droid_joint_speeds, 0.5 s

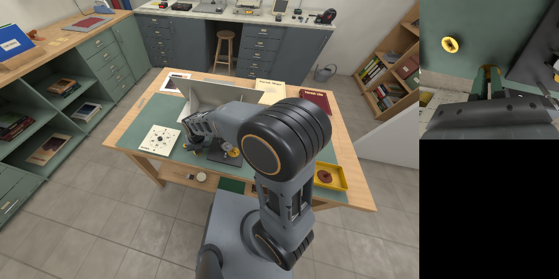R joints -51 21 114 0 45 23, 315 319 58, 0 0 -100, 47 -88 0, 10. Torso joints 474. Camera 9 185 630, 55 14 -83, 25 -97 0

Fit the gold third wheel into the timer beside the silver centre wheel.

[0.42, -0.34, 0.13, 0.00, 0.21, -0.42, 1.00, 0.000]
